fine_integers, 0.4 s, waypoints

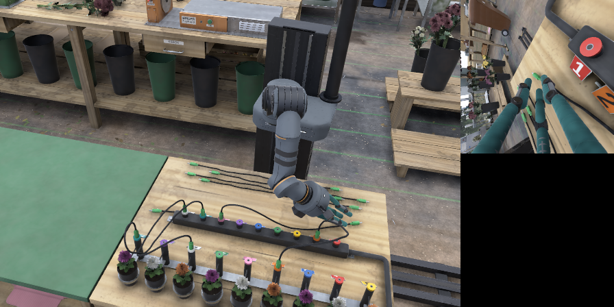R 420 327 851, -40 66 -64, 91 17 -38, 26. Base. Camera 1415 286 1861, -73 -27 -63, -36 93 2
41980,32675,85149,-15954,-16257,-2670,2599,0,0,0

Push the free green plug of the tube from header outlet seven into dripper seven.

40298,34904,83998,-15951,-16329,-2678,2597,-11,43,8
